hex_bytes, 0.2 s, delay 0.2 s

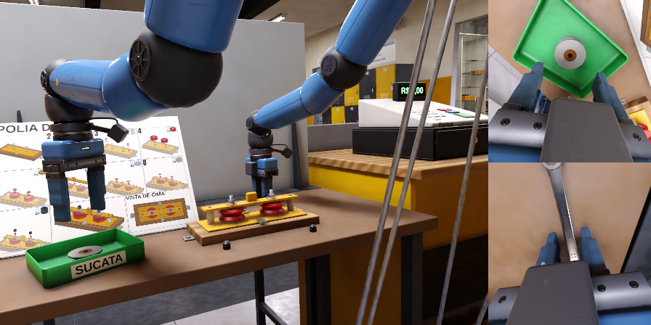R 43 233 1027, 0 100 0, -55 0 83, 31. L -298 142 625, 0 100 0, 37 0 93, 70. Base. Camera 245, -1 12 99, 100 5 0

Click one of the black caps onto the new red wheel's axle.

80B7F57227FE7FB81CA9F800800800800800800428800800800
